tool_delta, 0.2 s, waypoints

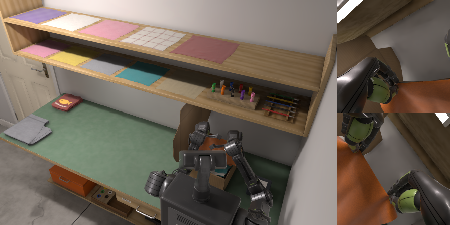R 357 1057 1205, 28 85 44, 8 -48 87, 0, tips 16 48 121, 22 58 126, 4 50 123, -12 49 122, -28 51 109. L 228 1053 1277, 28 85 45, -9 49 -86, 1, tips 13 -43 122, 21 -59 125, 4 -59 125, -13 -54 122, -28 -55 109. Base. Camera 1384, 0 58 82, 100 0 0

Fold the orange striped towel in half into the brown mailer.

R500500500499500501500t501510496i498485494m500498499r500501500l500501500 L499500499499501500499t504489495i499510496m500505498r500499500l500499500 B501500500
